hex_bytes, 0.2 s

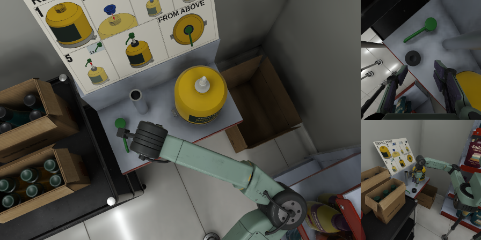R -86 909 120, -8 99 13, 26 -10 96, 62. Base. Camera 1005, 0 98 20, 100 0 0

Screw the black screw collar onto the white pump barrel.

85D7818BA8C876069A722800800800
